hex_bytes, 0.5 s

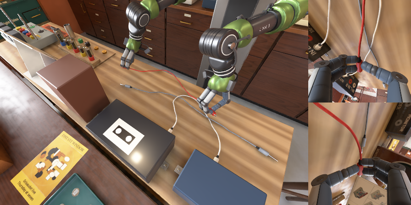R -163 438 552, -41 73 -55, -6 -62 -78, 4, tips 0 -10 125, 12 11 130, -12 12 130. L 177 435 285, -20 90 -40, 91 32 26, 6, tips 0 11 128, 12 -11 131, -12 -11 131. Base. Camera 500, -5 79 61, 100 6 0

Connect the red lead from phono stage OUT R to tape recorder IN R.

B74B99992558AB5594FFF80080080080080080080080080066170D8D384B949C12FFF8007DC7E98008197F38008197F3800800800
